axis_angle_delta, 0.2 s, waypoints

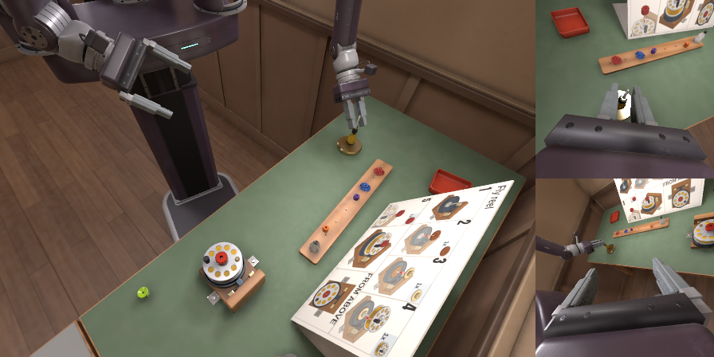R 274 -2 331, 41 73 -54, 61 -67 -43, 94. L 355 474 106, 73 -12 -68, -16 -99 1, 24. Base. Camera 781 -60 676, -52 28 -81, 47 88 1

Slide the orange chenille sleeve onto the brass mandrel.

left position: 0.2 -0.1 1.1; rotation: 0.62 0.19 -0.76 0.3
base: 0.0 0.0 0.0
